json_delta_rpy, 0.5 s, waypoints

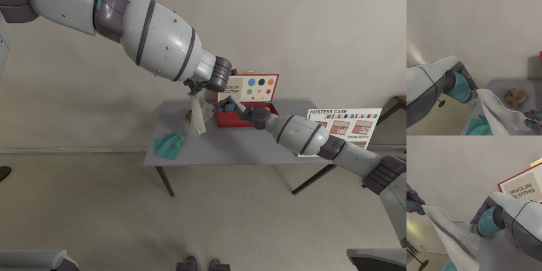R 760 -68 262, 11 92 -36, 97 -2 24, 0, tips 20 50 154, 25 66 155, 9 56 78. L 729 53 391, 38 18 -91, -68 -61 -41, 0, tips 18 -48 153, 26 -61 154, 9 -56 79. Base. Head 0 48. Camera 128 0 732, 67 0 -74, 0 -100 0

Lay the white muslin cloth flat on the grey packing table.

{"right": {"position": {"x": -0.6, "y": -14.9, "z": 19.4}, "rotation": {"roll": -9.8, "pitch": -5.2, "yaw": 2.2}, "thumb": {"thumb_x": 4.6, "thumb_y": 27.7, "thumb_z": -11.5}, "index": {"index_x": 4.8, "index_y": -26.4, "index_z": -11.7}, "middle": {"middle_x": 0.1, "middle_y": -0.6, "middle_z": 0.2}}, "left": {"position": {"x": 2.8, "y": 7.1, "z": -9.0}, "rotation": {"roll": -1.0, "pitch": -3.3, "yaw": -12.0}, "thumb": {"thumb_x": 6.3, "thumb_y": -25.8, "thumb_z": -10.0}, "index": {"index_x": 5.0, "index_y": 24.6, "index_z": -11.5}, "middle": {"middle_x": 0.0, "middle_y": 0.0, "middle_z": -0.1}}, "base": {"forward": 0.1, "left": 0.0, "turn_left": 0.0}, "head": {"pan": 0.1, "tilt": 0.0}}
